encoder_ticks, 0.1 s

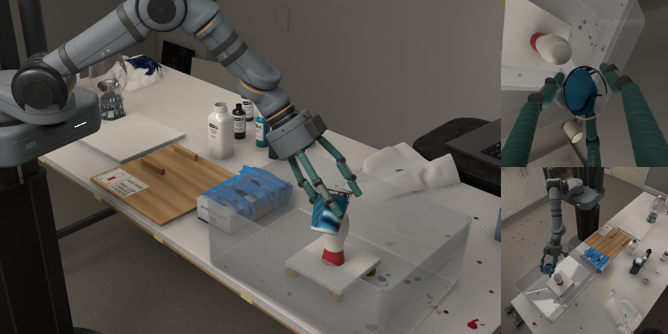R joints 2 -42 50 89 -80 23 131, 726 292 219, 63 9 -77, 36 85 39, 76. Torso joints 829. Base. Camera 1265 -684 904, -54 69 -48, 79 62 0
2067,1575,2621,3063,1133,2313,3541,76,829,0,0,2048

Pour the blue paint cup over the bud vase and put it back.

2048,1583,2625,3059,1126,2349,3519,74,829,0,0,2048
